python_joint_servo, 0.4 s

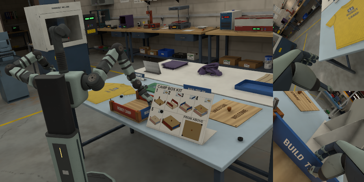R joints 131 16 -32 124 26 0 88, 270 -533 871, 5 -10 -99, -49 -87 6, 14, tips 13 25 104, 21 51 105, 5 51 105, -8 36 47. L joints 166 76 44 123 81 -2 -44, 423 365 1061, -1 0 -100, -100 -5 1, 81, tips 13 10 103, 18 -89 104, 3 -89 105, -11 -90 102. Torso joints 707. Base. Camera -1336 -962 1613, 89 30 -34, 28 -95 -10
right.servo_j([2.288, 0.274, -0.558, 2.163, 0.451, -0.002, 1.535])
right.gripper.move(0.014)
right.move_thumb(0.013, 0.025, 0.104)
right.move_index(0.021, 0.051, 0.105)
right.move_middle(0.005, 0.051, 0.105)
right.move_ring(-0.008, 0.036, 0.047)
left.servo_j([2.897, 1.330, 0.770, 2.144, 1.405, -0.037, -0.777])
left.gripper.move(0.081)
left.move_thumb(0.013, 0.010, 0.103)
left.move_index(0.018, -0.089, 0.104)
left.move_middle(0.003, -0.089, 0.105)
left.move_ring(-0.011, -0.090, 0.102)
torso.move(0.707)
base.move(0.000, 0.000, 0.000)

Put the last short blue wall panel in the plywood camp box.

right.servo_j([2.294, 0.273, -0.562, 2.163, 0.450, -0.005, 1.530])
right.gripper.move(0.025)
right.move_thumb(0.013, 0.020, 0.104)
right.move_index(0.020, 0.058, 0.106)
right.move_middle(0.005, 0.058, 0.106)
right.move_ring(-0.008, 0.034, 0.054)
